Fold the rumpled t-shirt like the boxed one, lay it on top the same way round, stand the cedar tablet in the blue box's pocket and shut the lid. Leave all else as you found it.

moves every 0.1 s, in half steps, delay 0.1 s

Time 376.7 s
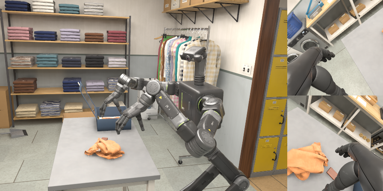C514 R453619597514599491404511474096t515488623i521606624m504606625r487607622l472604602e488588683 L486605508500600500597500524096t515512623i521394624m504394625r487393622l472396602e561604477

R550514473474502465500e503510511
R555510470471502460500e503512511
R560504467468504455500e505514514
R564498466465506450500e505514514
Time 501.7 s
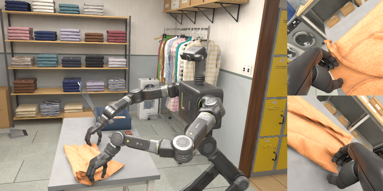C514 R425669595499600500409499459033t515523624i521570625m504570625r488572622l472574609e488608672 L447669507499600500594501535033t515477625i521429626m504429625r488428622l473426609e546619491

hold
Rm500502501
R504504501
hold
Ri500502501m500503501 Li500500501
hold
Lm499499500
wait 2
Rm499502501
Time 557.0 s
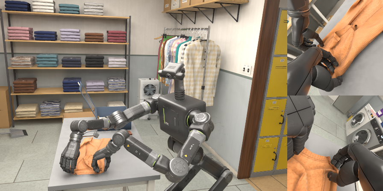C514 R413668519492600498492497400018t516528625i521562625m504560626r487561621l472563610e461632606 L449669525500600500599500484023t515471624i521429625m504438625r487442621l472438609e542649497

Rt499507499i500495500m500494499r500495500l501494500 Lm500505500r500505500l501506500
Rt499508499i500495500m500494499r500495500l501494500 Lt500496500i500505500m500505500r500506500l501506500
Rt500508499i500494500m500494499r500495500l500494500 Lt500496500m500505500r500505500l500506500
Rt500503500i500494500m500494500r500495500l500494500 Lt499496500i500505500m500506500r500504500l500505500
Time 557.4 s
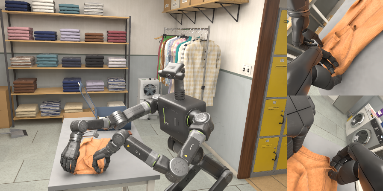C514 R413668519492600498492497400007t515533625i521556626m504553626r487555621l473554610e461632606 L449668525500600500599500484014t516467624i521431626m504445626r487450622l473446609e542649497

Rt500501499i500494499m500494499r500495500 Lt499496500i500501499m500506499l500504500
Ri500493498r500495500 Lt500495500m500506499
Rt500513497i499495498m500496498r500496500 Lt500495500i500501500
Rt502530488i498488494m501492495 Lt500495500i500499500
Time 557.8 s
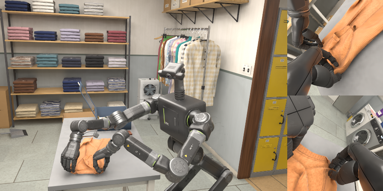C514 R413668519492600498492497400002t516532625i522549625m504549626r487549622l472549610e461632606 L449669524500600501599500484007t515463625i521430625m504451625r487453622l472451610e542649497

Rt505544477i497481489m501488492 Lt499494500
Rt506545473i498477487m501487491 Lt499493500
Rm500486492 Lt499492499
Rt506544474i497477488 Lt500488496i500503499m501504498r500493500l500496500
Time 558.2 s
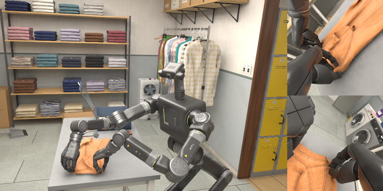C514 R413668519492600498492497400000t516537624i521550625m505551626r487547622l472549610e461632606 L449669524500600500599500484005t516460626i521430625m503450626r487453622l472451609e542649497

Lt502473487i500512497m502509495r500494500l500494500
Lt505459475i499521494m502514492
Ri497476487 L501504502t504458472i499521493m502516491
Lt502464475
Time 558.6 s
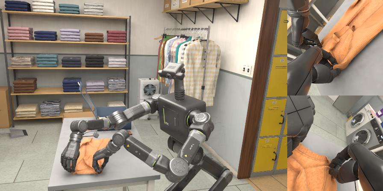C514 R413668519492600498492497400000t516537624i522550625m506551626r487547622l472549610e461632606 L449669524500600500599500484000t520450622i521434624m504452625r487447622l472445609e542649497

Rt506544474 Lm501510494
Lt502468477m500503498
Lm500502499
hold
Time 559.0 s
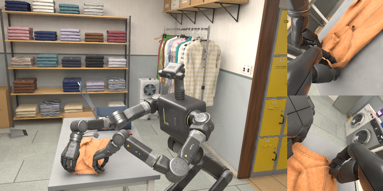C514 R413668519492600498492497400000t516537624i521550625m506551626r487547622l472549610e461632606 L449669525500600500599500484000t519447621i520432624m505464619r487447622l472445609e542649497

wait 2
R506502493t505540478i498479489m499486492 L506502491t502473482i500519495m500499501
R510502484t504536481i498481490m499487493 L510502484t501476485i500517495m500498501
R515500479t504534484i498482492m499488494 L514500477t501479487i500516496m500498502
R515498479t503532485i499483492m497489494e505484487 L515500479t500481489i500515496m500498501
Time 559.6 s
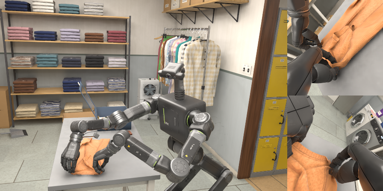C514 R414668517492600497492497400000t516537624i521551625m508551626r487547622l472549610e462631605 L450669523500600500599500484000t518446621i521431625m505463620r487447622l472445609e543649496

R517496482t503531486i498484493e502484490 L515498481t500483490m500498501
R514494485t503530487m500489495e504486491 L514496485t500484491i500514497
R513492491e504490493 L511494488t500485491
R510490494t503526488i495486493e501490496 L510492494t500486492m500499501
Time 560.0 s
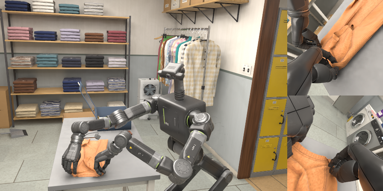C514 R416668514492600498492497400000t516540624i525549625m503549626r487547622l472549610e463628603 L453668519500600500599500484000t518445620i521430625m505461621r487447622l472445609e545649494

R506486501i494487494e498490501 L506488499
R502482507t501525489e494492507 L503482505i499514496
R502476517i495486494e485494519 L499476514t500488493
R502472525i498484493 L498470524
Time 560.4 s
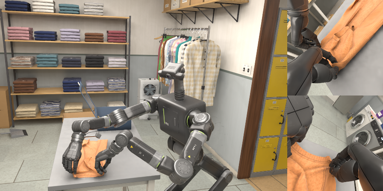C514 R417666513492600498492497400000t516541624i521552626m504550627r487547622l472549610e462627603 L454666519500600500599500484000t518444620i521430625m505461621r487447622l472445609e546648493

R500466533t502524489 L498464533
R501464539 L499464537
R500466543 L499466539i499513497
R500470543 L499470539
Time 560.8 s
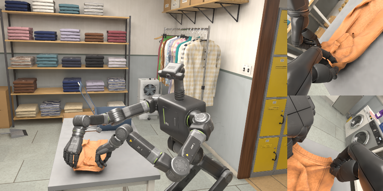C514 R417659519492600497492497400000t515541624i518553626m504550627r487547622l472549610e457628610 L453660524500600500599500484000t517444620i521430625m505461621r487447622l472445609e543646494

R498476541501502496500 L498476541
R498478541503504495500 L498478541
R498482543503506495500 L498482541
R500484543505506495500 L500484541
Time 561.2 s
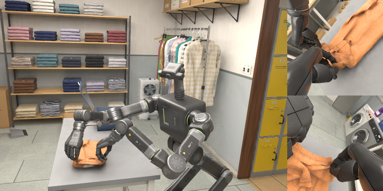C514 R416655527494600499490498400000t515541624i518553626m504550627r487547622l472549610e454629617 L453656532500600500599500484000t517444620i521430625m505461621r487447622l472445609e539644496

R499486545503506495500 L500484543
R499486545503506495500 L500484543t501488494
R499488547503504495500 L498486543
R499488545505504495500 L498490543
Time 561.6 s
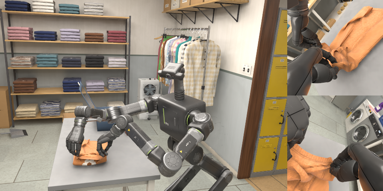C514 R416653535497600501486501401000t515541624i518553626m504550627r487547622l472549610e451630624 L452653540500600500599500484000t517444620i521430625m505461621r487447622l472445609e534643499

R499490545505504497500 L500492543
R500492543503504497500 L500492541
R498494541503504497500 L501494539
R499494537503504497500 L500494535
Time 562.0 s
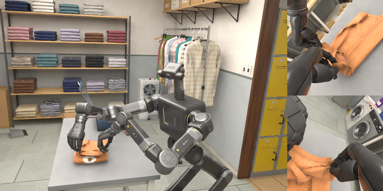C514 R415651544499600503484503401000t515541624i518553626m504550627r487547622l472549610e449631630 L452652548500600500599500484000t517444620i521429625m505460621r487447622l472445609e530643502

R501496523 L501496523
R501498511500502498500
hold
hold
